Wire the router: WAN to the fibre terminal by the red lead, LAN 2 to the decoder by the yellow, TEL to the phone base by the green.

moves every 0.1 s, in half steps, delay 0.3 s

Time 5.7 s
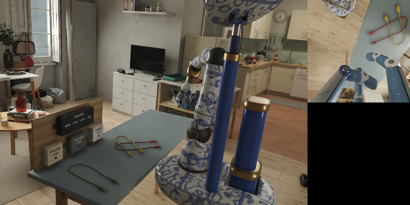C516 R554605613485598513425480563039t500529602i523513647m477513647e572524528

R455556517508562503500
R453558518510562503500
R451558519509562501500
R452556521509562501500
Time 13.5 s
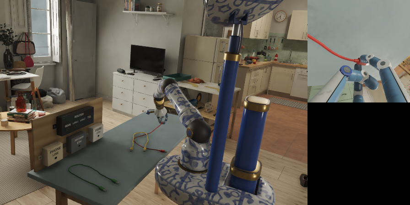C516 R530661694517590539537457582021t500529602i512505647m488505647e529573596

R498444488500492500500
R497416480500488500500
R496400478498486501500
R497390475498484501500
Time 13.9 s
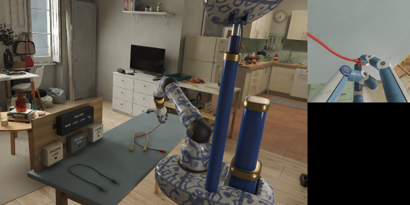C516 R530660694517590539536457583021t500529602i512505647m488505647e530572595

R496386474498484501500
R492388469497482499500
R488390464497482499500
R484396453498480501500
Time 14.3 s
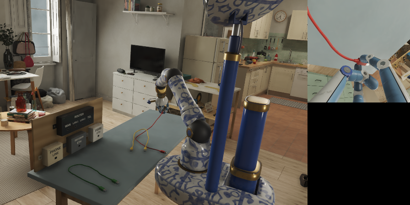C516 R529637689512590541526457586021t500529602i512505647m488505647e533558588

R477404440500478500500
R468416429500476500500
R463428420497476499500
R457438411497474499500
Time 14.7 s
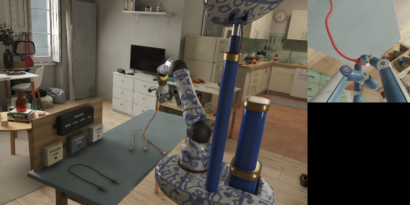C516 R526614680506590542514457589021t500529602i512505647m488505647e538545577

R453448407498474501500
R452458403498474501500
R449466402497474499500
R447474401497474499500
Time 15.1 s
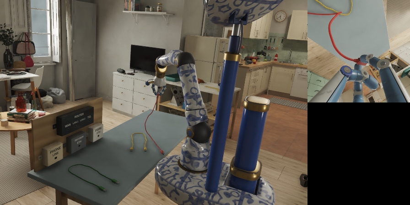C516 R518601665499590543499457590021t500529602i512505647m488505647e542534562

R446478399497476499500
R444484399496476501500
R442488400496474501500
R440492399497474499500
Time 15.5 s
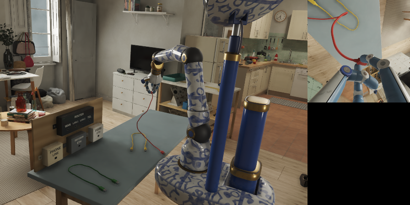C516 R506593642490590542480457588021t500529602i512505647m488505647e548527546

R436496400497474499500
R435500403498474501500
R432504408498474501500
R429508410498474501500
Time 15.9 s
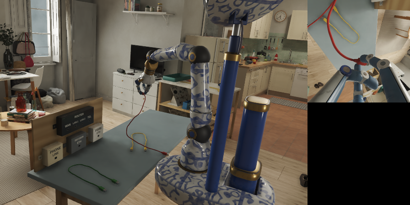C516 R493591621483590540464457583021t500529602i512505647m488505647e554524536

R426514413498474501500
R423518416498474501500
R422524419498474501500
R419530424498474501500
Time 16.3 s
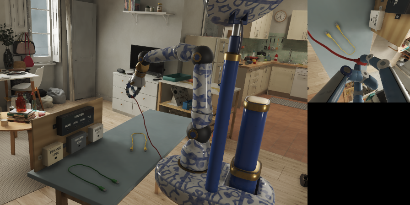C516 R478592602476590536449457575021t500529602i512505647m488505647e556524531

R417536429498476501500
R415540434500476500500
R414544437500476500500
R414546439499476503500
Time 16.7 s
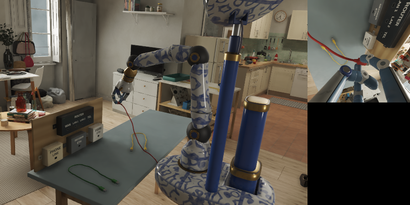C516 R463597587471591531438457565021t500529602i512505647m488505647e552524531

R415544441499476503500
R418544442501476502500
R421542445501478502500
R436534456498482501500
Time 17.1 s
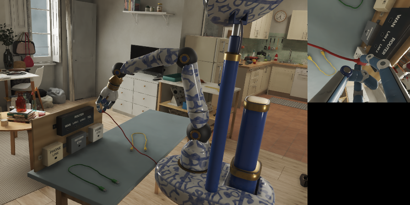C516 R443607572466591524426458552021t500529602i512505647m488505647e540527535

R454524469498488501500
R475512484501494502500e482510509
hold
hold
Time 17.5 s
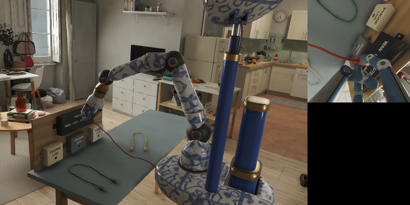C516 R427615561463591519419458541021t500529602i512505647m488505647e527532537

hold
hold
hold
hold
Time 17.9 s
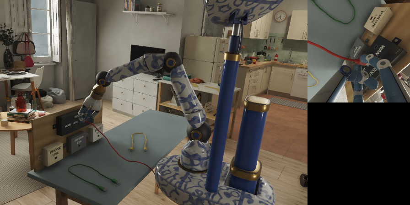C516 R425616560462590519419457540021t500529602i512505647m488505647e525533539

R501498502
hold
hold
R500500500
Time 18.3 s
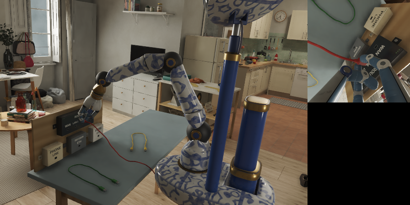C516 R425616560462590519419457540021t500529602i512505647m488505647e525533539

hold
R499492503500502500500
R493470509500510500500
R486444514500518500500
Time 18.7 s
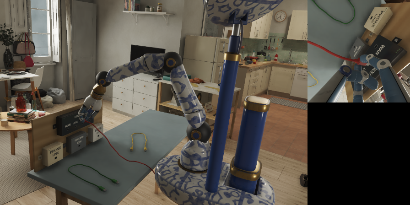C516 R425616560462590519419457540021t500529602i512505647m488505647e525533539

R482420520500526500500
R479406523500532500500
R476400526500536500500
R474398527500536500500
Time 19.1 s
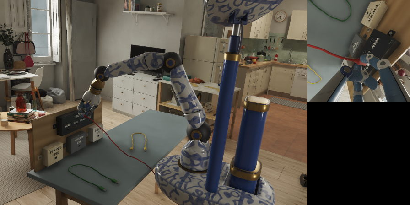C516 R423608562464591522423457547021t500529602i512505647m488505647e524533538

R474396527500536500500
R481398522502534499500
R494408513502530499500
R506416504502526499500
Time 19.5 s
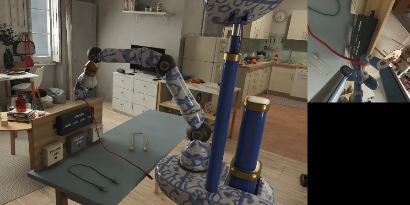C516 R419586568470591530437458565021t500529602i512505647m488505647e518537537

R524446491
R542482475500500500500
R558498467500492500500
R563514458500486500500
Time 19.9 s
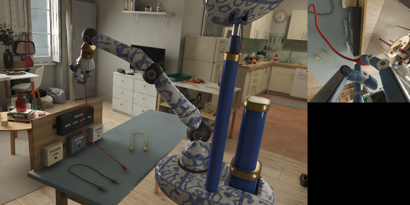C516 R418567571477591535452458577021t500529602i512505647m488505647e505547537

R569536450499480498500
R578550446499476498500
R578558446497472499500
R572566447497470499500
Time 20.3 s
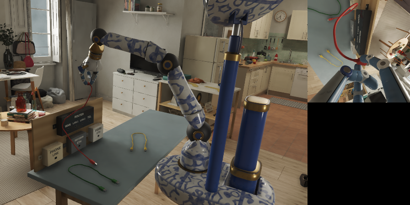C516 R430569563474590534446457573021t500529602i512505647m488505647e521535533

R568572448497470499500
R556580455499468498500
R539590463499466498500
R505592485497472499500
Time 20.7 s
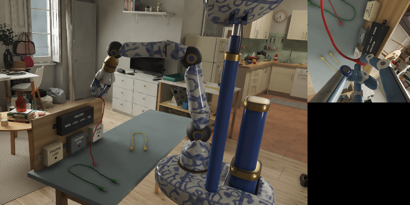C516 R445582551467590528433457560021t500529602i512505647m488505647e544525528

R467586508497480499500
R436574529499486498500
R419560540
R415548546
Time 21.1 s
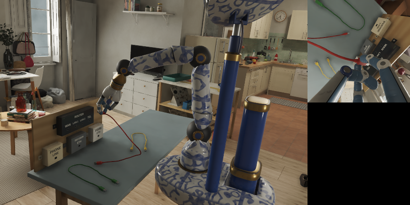C516 R450601545462590521421457544021t500529602i512505647m488505647e553524526

R417544545500498500500
R427536539
R443528530
R467516519
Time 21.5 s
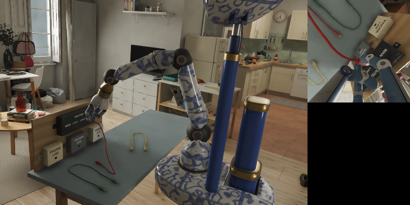C516 R434613553463591519419458540021t500529602i512505647m488505647e535528532

R487506509
hold
R500498500501500502500
hold
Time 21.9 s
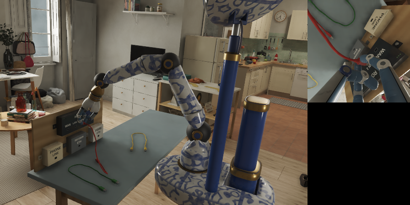C516 R424618559463591518418459540021t500529602i512505647m488505647e522534536

hold
hold
hold
hold
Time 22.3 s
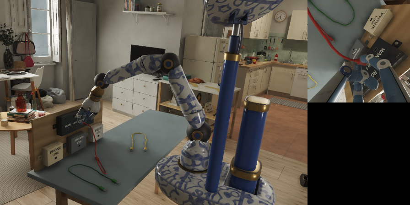C516 R424618559462591518419458540021t500529602i512505647m488505647e522534536

hold
hold
hold
hold
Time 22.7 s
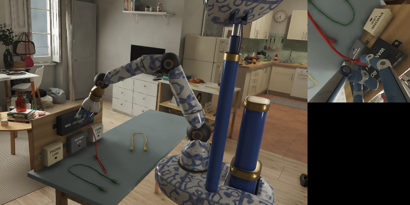C516 R423618559462591519419458540021t500529602i512505647m488505647e522534536

hold
hold
hold
hold
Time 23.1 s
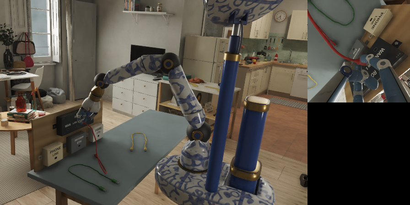C516 R423618559462591519419458540021t500529602i512505647m488505647e522534536

hold
R487518494498500501500
R473536487494500500500
R463546482494498500500
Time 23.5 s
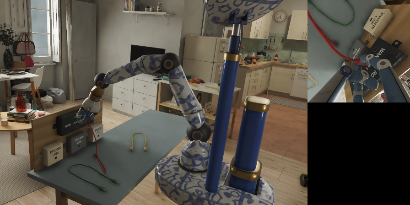C516 R423618559462591519419458540021t500529602i512505647m488505647e522534536

R464546484494498502500
R464532495
R467516504496500501500
R479504506
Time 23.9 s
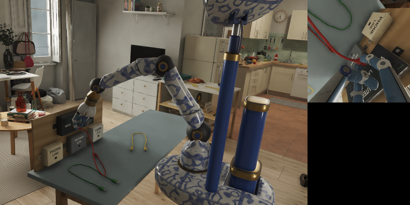C516 R418626556462591515418459541021t500529602i512505647m488505647e517537537

hold
hold
hold
R501500502
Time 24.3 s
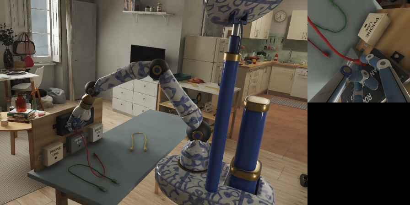C516 R412629556461591513418460542021t500529602i512505647m488505647e511542539

hold
R499502503503500501500
R498504505
R495502504503500501500
R493500505
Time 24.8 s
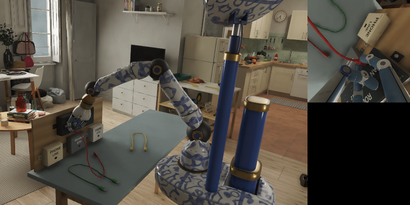C516 R412629557461591513419459541021t500529602i512505647m488505647e511542539

R491500504
R491500505
R493500505
Rt500499499i497504500m502506500
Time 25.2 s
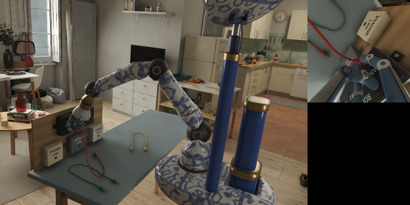C516 R411629557460591515419458541020t500529602i512504647m488504647e510543538

Ri494508500m503510501
Rt500500501i491511499m505514500
Rt500500501i488510497m507513499
R506500498i492503498m506505499
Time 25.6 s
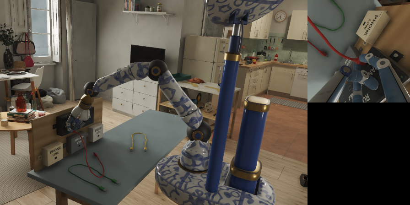C516 R410629558461591515419458541020t500529602i513502647m488501646e509543539

R516500492i502495500m500494500
R516498492i504492500m498491499
R509500496i504494500m498492499
Rt500500498
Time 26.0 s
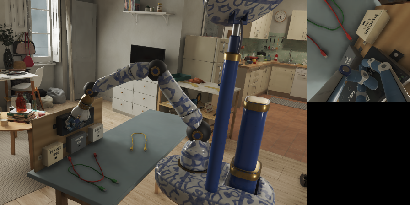C516 R410630558460591515419458541025t500528602i505514646m492516647e509543539

R500500500i501499500m499498500
Ri501499500
hold
Ri508504499m492505499
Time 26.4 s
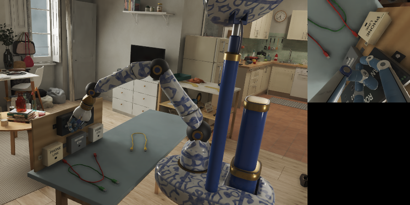C516 R412630557460591515419458541018t500528602i509507646m490507646e511542538

Rt500500501
Rt500500502i509505500m491505500
Ri508505501m492504501
Ri506504501
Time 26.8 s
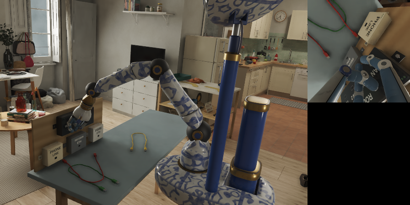C516 R412630557460591515419458541023t500528600i513507646m487508646e511542538

hold
hold
hold
hold
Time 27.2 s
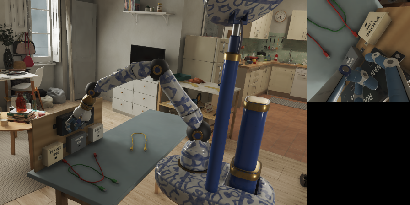C516 R412630557460591515419458541035t500528602i521512646m479512646e511542538

hold
R514516509500512500500
R527534520502526499500
R541552527504540499500
R549564533504550499500
R554572539504554499500
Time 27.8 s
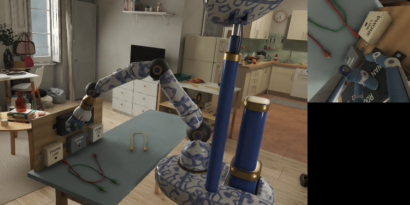C516 R413631558461591516420458543038t500528602i523513647m477513646e511542538

R556574540503556497500
R554574539503554497500
R549568537503550497500
R539554530501540497500e472528487
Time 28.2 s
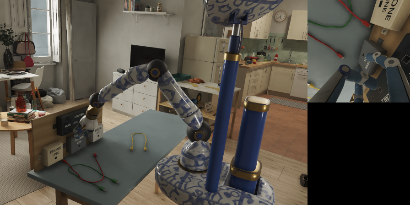C516 R423644565469591529438458567038t500528602i523513647m477513646e508543531

R530538523502530499500e481520495
R516520513502516499500
hold
hold
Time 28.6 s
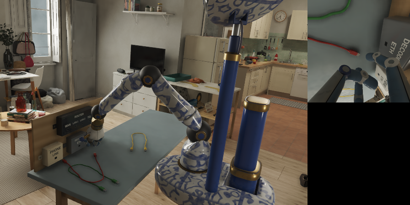C516 R433657572482591538462458583038t500528602i523513647m477513646e502549526

R502498499500500500500
R502502499
R499516498
R499530498
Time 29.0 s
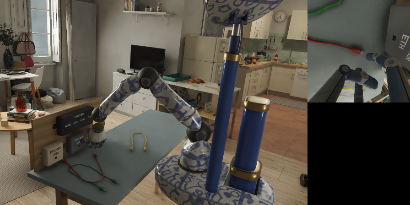C516 R436661574486591540471458586038t500528602i523513647m477513646e500550526

R499540498
R499542498
R500534500
R500524500
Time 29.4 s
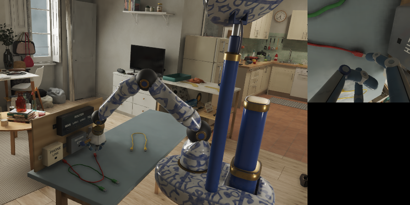C516 R436664574486591540471458586038t500528602i523513647m477513646e499552525

R502514499
R500504500
hold
hold
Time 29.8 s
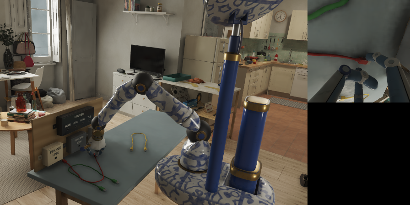C516 R436672574487591540471458586038t500528602i523513647m477513646e495556524

Ri491495500m509495500
Ri492495501m508496501
Ri492495501m508495501
Ri493495499m507496499
Rm506497499
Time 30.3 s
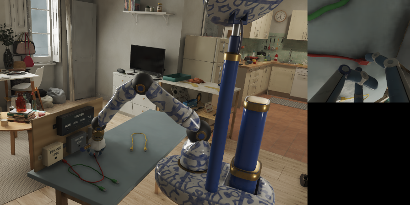C516 R436672574486591540471458586033t500528602i519512647m481511647e495557524

Ri495497499m505497499
Ri492497498m508497498
Ri489496497m510496497
Ri486496495m513496495
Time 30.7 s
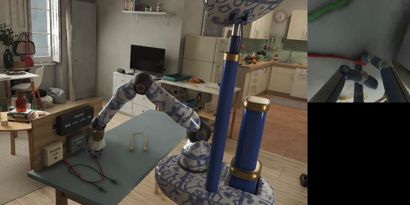C516 R436672574486591540471458586023t500528602i514507647m487507647e495557524

Ri484496493m514496494
Ri483496491m516496492
Ri483497491m517497491
R500498500
R500478500
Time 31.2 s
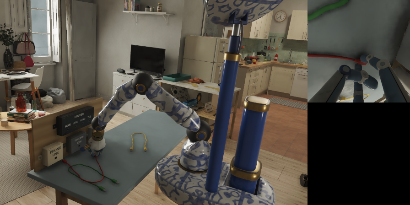C516 R436672574486591540471458586021t500528602i512506648m487506648e495557524

R500454500
R500436500
R500434500
R500456500
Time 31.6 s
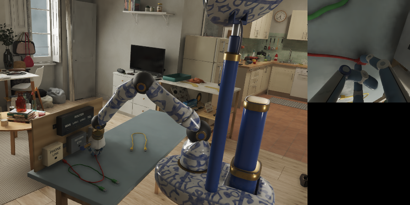C516 R436670574487591540471458586020t500528602i512505648m488505647e496556524

hold
hold
hold
R523494508500496500500
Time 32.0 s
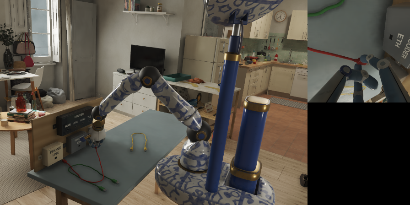C516 R436658573486591540471458586020t500528602i512505648m488505647e502549525

R548490518500492500500
R575484527500488500500
R590482534499484498500
R597480540499482498500
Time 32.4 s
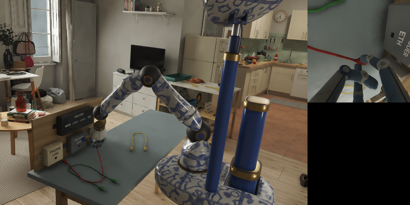C516 R439658575486591540469458585020t500528602i512505648m488505647e503548525

R599478545499482498500
R592476555500484500500
R583474566499484498500
R570472580499484498500
